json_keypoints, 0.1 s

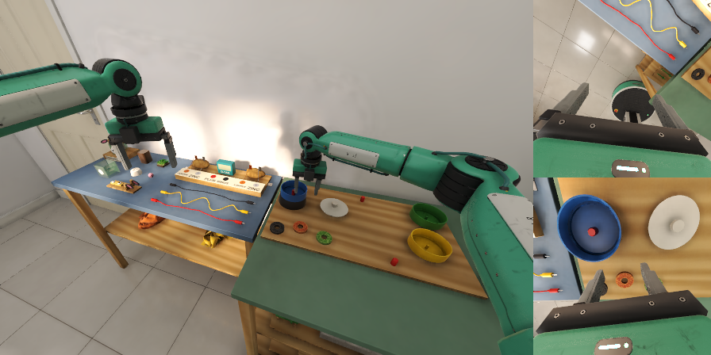R 710 -210 128, 1 0 -100, -27 -96 0, 62. L 632 261 315, 0 0 -100, 0 -100 0, 110. Base. Camera 145 -8 584, 82 -8 -56, -9 -100 0
{"right": {"points": [708.1, -209.6, 248.0, 720.7, -170.5, 128.1, 699.0, -249.4, 128.0]}, "left": {"points": [632.2, 261.3, 435.2, 632.0, 196.2, 315.2, 631.9, 326.2, 315.1]}, "base": [0.0, 0.0, 0.000]}

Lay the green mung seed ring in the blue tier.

{"right": {"points": [661.3, -225.3, 223.1, 673.1, -186.0, 103.1, 651.4, -264.9, 103.1]}, "left": {"points": [632.1, 261.4, 434.7, 632.1, 196.4, 314.7, 631.9, 326.4, 314.7]}, "base": [0.0, 0.1, 0.000]}
